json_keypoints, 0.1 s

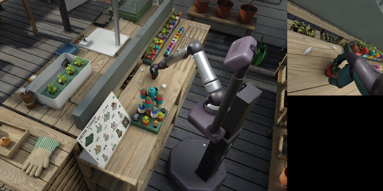R 688 -41 50, 0 0 -100, 100 -9 0, 41, tips 15 17 124, 24 73 125, 6 73 125, -9 40 63, -21 39 56. Base. Camera -344 1018 1461, 48 -44 -75, -65 -76 3
{"arm": {"points": [688.1, -41.6, 169.6, 657.6, -38.8, 49.7, 717.9, -44.1, 49.5], "thumb": [15.0, 17.2, 124.3], "index": [23.7, 72.7, 125.2], "middle": [6.3, 72.8, 125.3], "ring": [-9.5, 40.1, 63.0], "little": [-20.6, 39.0, 56.3]}, "base": [0.0, 0.0, 0.000]}

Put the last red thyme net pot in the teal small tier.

{"arm": {"points": [681.3, -36.2, 204.9, 658.5, -34.0, 84.9, 703.7, -37.9, 84.8], "thumb": [16.0, 29.9, 122.4], "index": [22.7, 65.9, 124.3], "middle": [6.1, 65.9, 123.4], "ring": [-9.5, 40.1, 60.6], "little": [-20.2, 39.3, 54.9]}, "base": [0.0, -0.1, 0.000]}
